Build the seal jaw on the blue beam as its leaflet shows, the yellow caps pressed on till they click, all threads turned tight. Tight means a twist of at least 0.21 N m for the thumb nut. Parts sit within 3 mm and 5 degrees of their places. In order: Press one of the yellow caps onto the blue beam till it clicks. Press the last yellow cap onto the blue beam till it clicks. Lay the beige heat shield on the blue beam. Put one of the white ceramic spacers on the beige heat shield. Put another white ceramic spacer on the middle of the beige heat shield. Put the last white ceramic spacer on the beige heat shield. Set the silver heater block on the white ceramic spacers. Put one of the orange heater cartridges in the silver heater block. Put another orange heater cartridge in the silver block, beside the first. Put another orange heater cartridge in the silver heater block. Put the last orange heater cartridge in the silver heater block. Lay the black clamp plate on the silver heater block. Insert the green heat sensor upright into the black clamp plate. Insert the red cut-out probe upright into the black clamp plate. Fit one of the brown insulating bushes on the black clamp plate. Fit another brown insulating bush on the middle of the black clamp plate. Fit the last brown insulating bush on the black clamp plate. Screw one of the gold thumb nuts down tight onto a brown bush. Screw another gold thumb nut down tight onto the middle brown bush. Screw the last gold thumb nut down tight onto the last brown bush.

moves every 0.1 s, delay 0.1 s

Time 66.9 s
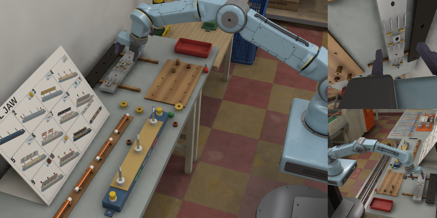C541 R470735591476597509409474533066e557669558

R494522502
R496519502
R498510501
hold
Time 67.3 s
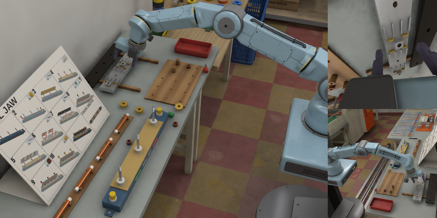C541 R468743592476597509409474533066e555675559

R500500500
hold
hold
hold
